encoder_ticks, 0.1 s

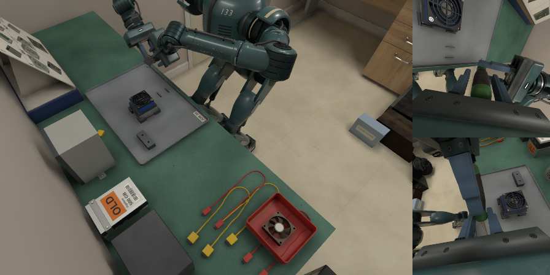R joints 106 43 -93 110 -56 53 -31, 417 -14 164, 0 70 -71, 100 1 2, 26. L joints 117 40 -101 108 132 -52 59, 416 10 190, 1 -67 -74, 0 -74 67, 48. Torso joints 248. Base. Camera 774 722 778, -37 -44 -82, -76 65 -1
3257,2542,987,3299,1412,2649,1696,26,3384,2509,898,3277,3545,1453,2719,48,248,0,0,2048

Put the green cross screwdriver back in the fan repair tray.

3257,2543,988,3299,1412,2649,1696,0,3384,2511,899,3276,3547,1450,2718,50,248,0,0,2048
